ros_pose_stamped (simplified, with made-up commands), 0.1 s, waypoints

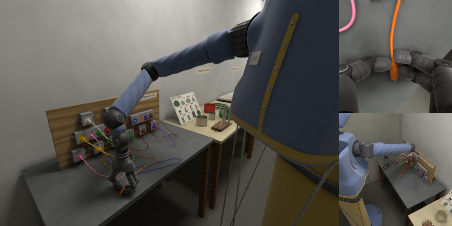R 633 -216 2, 2 6 -100, -90 44 1, 6, tips 0 -19 158, 15 5 159, -15 14 160. Base. Camera 501 461 610, -13 -94 -31, -99 13 0
pose: {position: {x: 0.6329, y: -0.2155, z: 0.0023}, orientation: {x: -0.530, y: 0.847, z: 0.021, w: 0.024}}
gripper: {position: 0.0059}
thumb: {thumb_x: 0.0000, thumb_y: -0.0187, thumb_z: 0.1583}
index: {index_x: 0.0152, index_y: 0.0051, index_z: 0.1594}
middle: {middle_x: -0.0152, middle_y: 0.0143, middle_z: 0.1602}
base: {forward: 0.0000, left: 0.0000, turn_left: 0.000}

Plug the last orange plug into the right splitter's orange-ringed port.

pose: {position: {x: 0.6330, y: -0.2170, z: 0.0218}, orientation: {x: -0.531, y: 0.847, z: 0.022, w: 0.025}}
gripper: {position: 0.0000}
thumb: {thumb_x: 0.0000, thumb_y: -0.0136, thumb_z: 0.1569}
index: {index_x: 0.0152, index_y: 0.0034, index_z: 0.1584}
middle: {middle_x: -0.0152, middle_y: 0.0113, middle_z: 0.1592}
base: {forward: 0.0000, left: -0.0001, turn_left: -0.001}
